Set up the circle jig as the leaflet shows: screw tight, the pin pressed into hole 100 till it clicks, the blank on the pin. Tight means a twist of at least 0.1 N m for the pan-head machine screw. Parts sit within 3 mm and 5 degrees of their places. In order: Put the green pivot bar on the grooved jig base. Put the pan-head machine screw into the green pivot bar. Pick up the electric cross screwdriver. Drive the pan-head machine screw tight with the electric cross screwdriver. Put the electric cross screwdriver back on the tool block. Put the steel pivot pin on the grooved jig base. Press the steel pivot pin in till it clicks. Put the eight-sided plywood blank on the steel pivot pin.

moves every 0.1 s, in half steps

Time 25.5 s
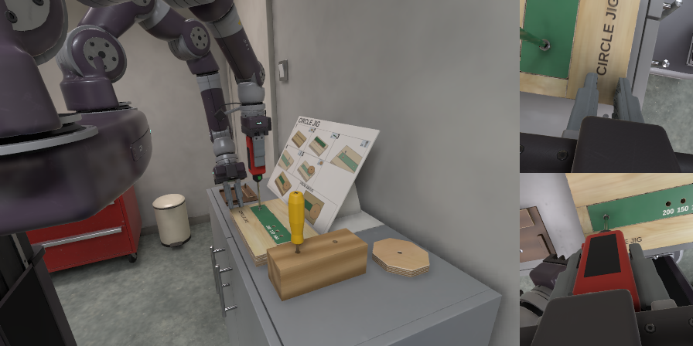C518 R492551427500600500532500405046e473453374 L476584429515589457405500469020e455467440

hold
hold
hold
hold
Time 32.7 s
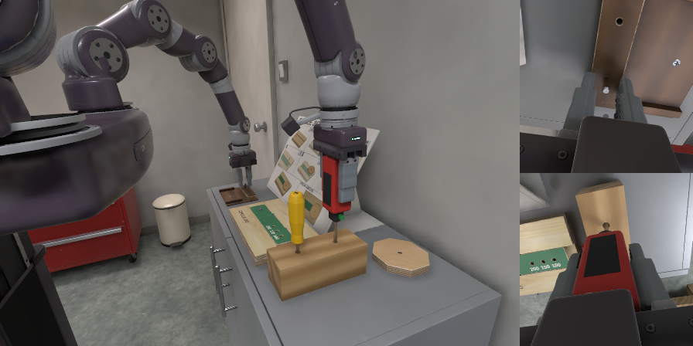C518 R531553365501600501532501405046e498436341 L479588485500600500405500469024e457473453

R499540498500500500500
R499524498
R499510498 L498498496
hold
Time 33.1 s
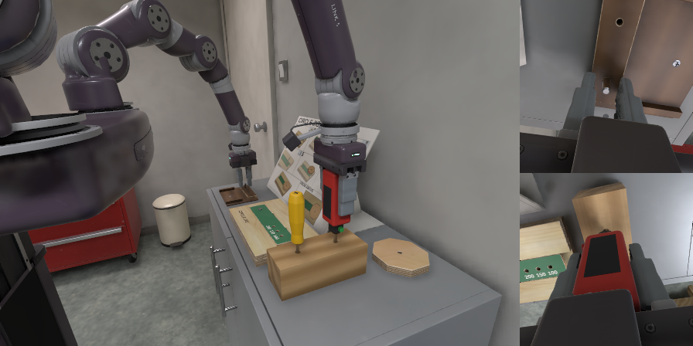C518 R531558365501600500532500405046e501441342 L479588484500600500405500469024e457473453

hold
hold
R499500498502500499532 L499498498500500500476
hold
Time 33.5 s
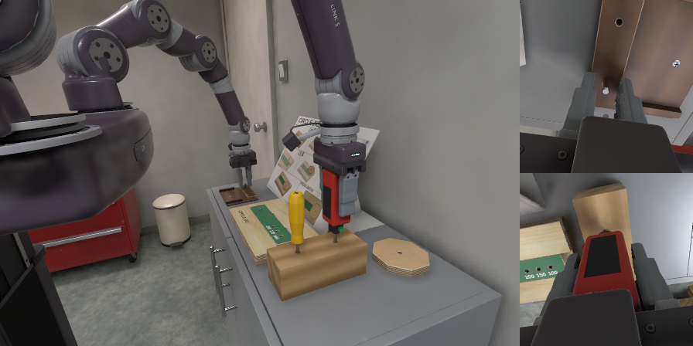C518 R532558365501600501532501405066e501441342 L479588485500600500405500469010e457473453

R498500496
R498500496500500500500
hold
hold
R498494496 L499494498
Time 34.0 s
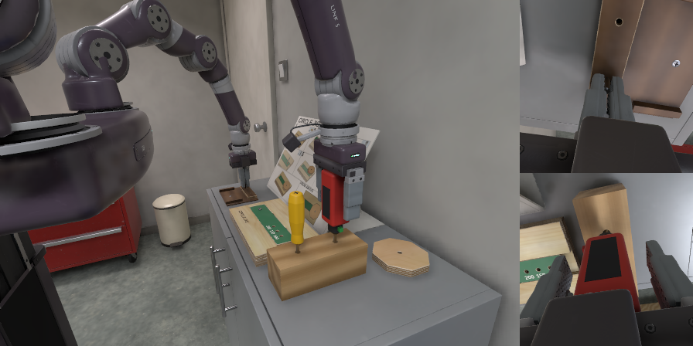C518 R532558365501600501532501405078e501442342 L479588485500600500405500469007e457473453

R498476496 L499480498
R498454496 L500462496
R498428496 L501442490
R498408496 L504432477
